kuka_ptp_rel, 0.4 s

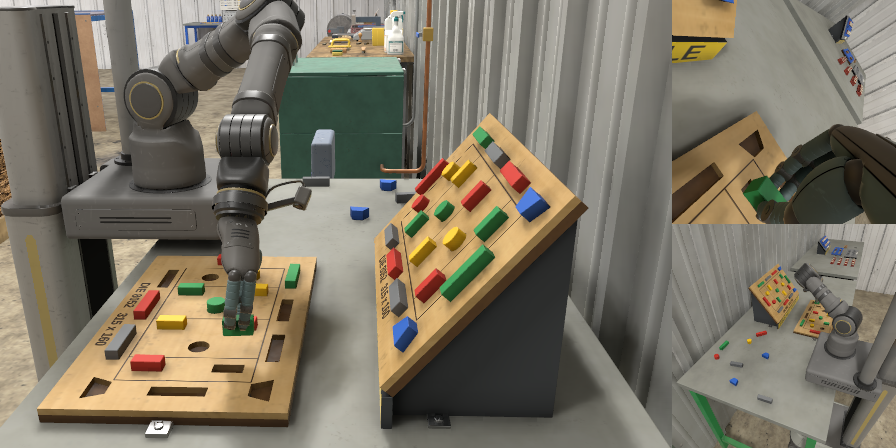R joints 12 56 -62 100 57 23 -15, 276 -465 75, -14 -1 -99, 11 -99 0, 10, tips 13 26 104, 18 49 105, 3 49 105. Torso joints 592. Base. Camera 424 -1124 433, -5 94 -34, 100 5 -1

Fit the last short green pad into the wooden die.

PTP_REL {A1 2.00, A2 4.45, A3 0.41, A4 -3.15, A5 0.05, A6 0.79, A7 4.77}
GRIP(0.0)
